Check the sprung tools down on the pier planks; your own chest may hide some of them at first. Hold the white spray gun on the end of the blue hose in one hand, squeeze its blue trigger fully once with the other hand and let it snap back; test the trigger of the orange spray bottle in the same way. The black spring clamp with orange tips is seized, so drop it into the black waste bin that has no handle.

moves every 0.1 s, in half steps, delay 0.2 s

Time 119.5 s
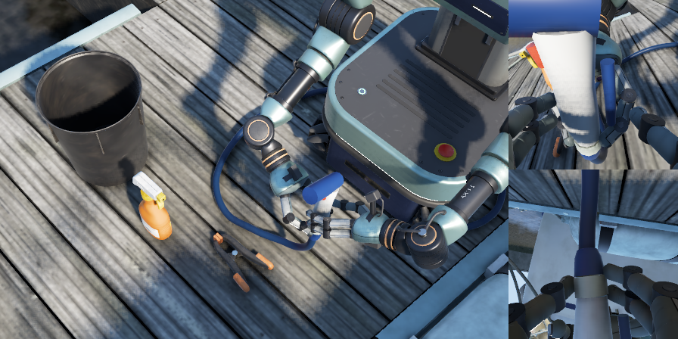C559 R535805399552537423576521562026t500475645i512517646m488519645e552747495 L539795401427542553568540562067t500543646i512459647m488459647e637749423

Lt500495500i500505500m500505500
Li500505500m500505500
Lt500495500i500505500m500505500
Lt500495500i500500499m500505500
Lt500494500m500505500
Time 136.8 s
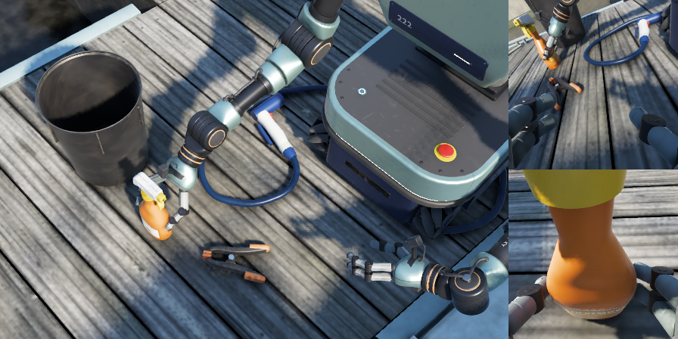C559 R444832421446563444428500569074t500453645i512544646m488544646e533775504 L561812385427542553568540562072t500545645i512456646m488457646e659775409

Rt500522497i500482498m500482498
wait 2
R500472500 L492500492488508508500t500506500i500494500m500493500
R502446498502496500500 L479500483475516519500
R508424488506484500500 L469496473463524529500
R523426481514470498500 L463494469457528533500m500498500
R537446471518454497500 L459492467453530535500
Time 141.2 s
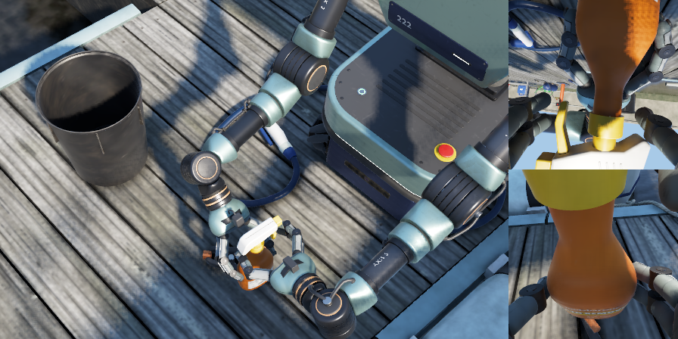C559 R501814381546563438420500440073t500453645i512544646m488544646e528764474 L505790381448537577419506442084t500551645i512450646m488450646e594753387

Lm500506500
Li500505500
Li500505500m500506500
Li500505500m500505500
Lt500499500i500505500m500505500
Lt500496500i500505500m500505500
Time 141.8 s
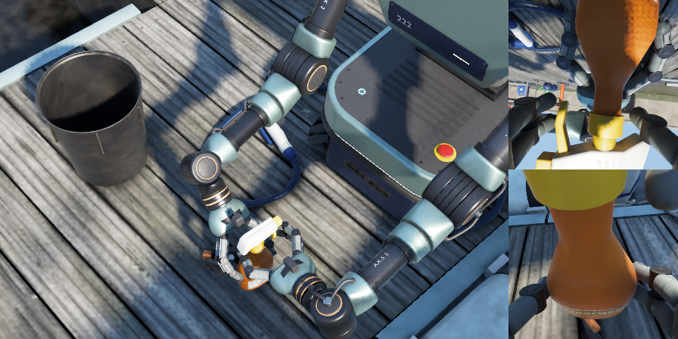C559 R501814381546563438420500440073t500453645i512544646m488544646e528764474 L505790381448537577419506442071t500545645i512457646m488458646e594753387

Lt500495500i500505500m500500501
Lt500495500i500505500
Lt500495500i500505500m500499500
Lt500495500i500500501
Lt500495500i500499500
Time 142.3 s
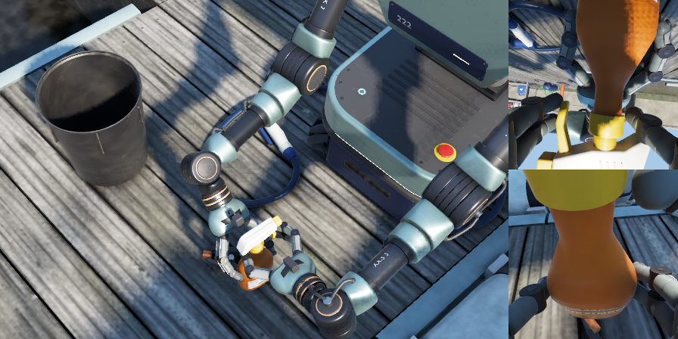C559 R501814381546563438420500440073t500453645i512544646m488544646e527764474 L505790381448537577419506442061t500539645i512463647m488459647e594753387

Lt500499500
Lt500488498i500511498m500510499
Lt500476494i500522496m500521497
Lt500466488i500530492m500529494
Li500525493
Lt500466487i500521494m500528493
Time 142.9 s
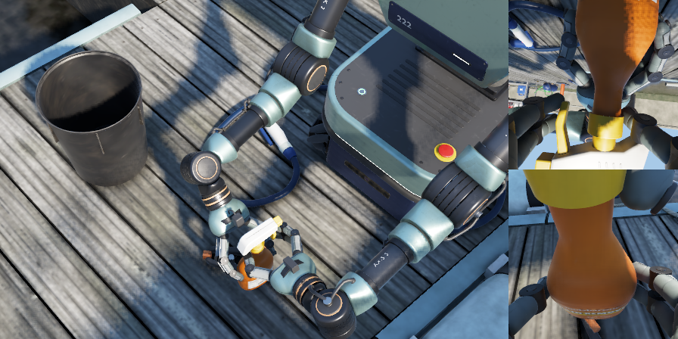C559 R501814381547563438420500440073t500453645i512543646m488543646e528765474 L505790381448538577419506442048t500532645i512470646m488464646e594753387

Lt500467487
Ri500485499m500484499
Lm500527492
Lt500475492i500515496m500521495
Lt500491498i500505499m500507499
Lt500501500i500499500m500499500
Lt500502500i500498500m500498500
Lt500501500i500498500m500497500
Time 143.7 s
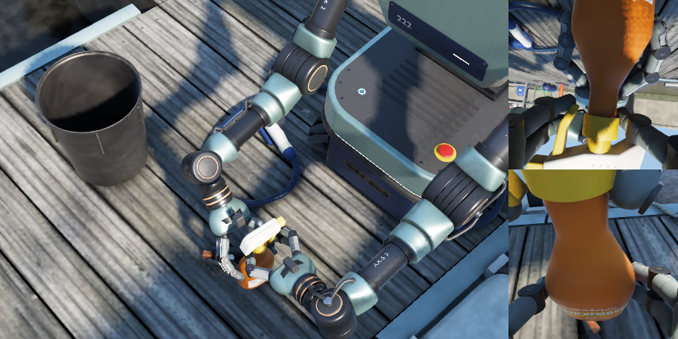C559 R501814381546563437420499440073t500452645i512542647m488542646e528765474 L505790381448538576419506442042t500530644i512475645m488467647e594753387

Lt500500499i500500499m500497499
Lt500508500i500489500m500490500
Lt500511500i500487500m500488499
Lt500511500i500487500m500489499
Lt500505500i500494500m500498500
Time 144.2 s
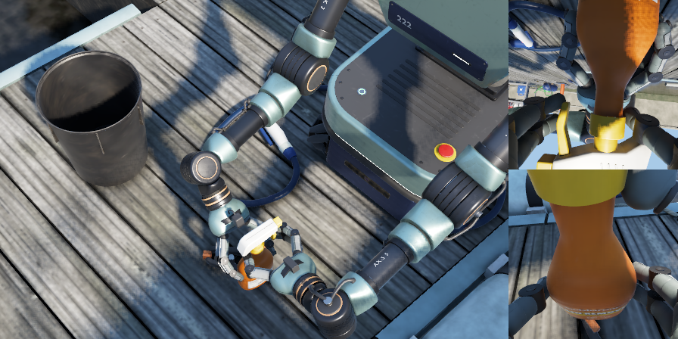C559 R501814381546563438420500440073t500453645i512543647m488543647e527764474 L505790381448538577419506442063t500540645i512462646m488458647e594753387

Lt500500501i500499500m500503500
Li500502501m500504501
hold
Li500501500
hold
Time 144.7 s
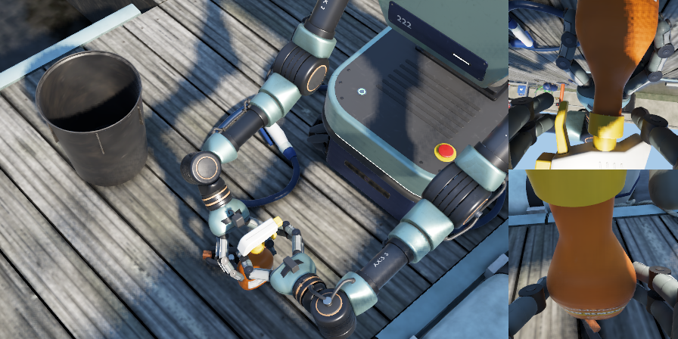C559 R501814381546563438420500440073t500453645i512543647m488543647e528764474 L505790381448537577419506442075t500546646i512455647m488455647e594753387

L504496498t500505500i500496500m500495500
L514488484i500495500
L525480465m500496500
L536470445
R496496504500502500500 L546464433
R474502515504512502500 L548462431
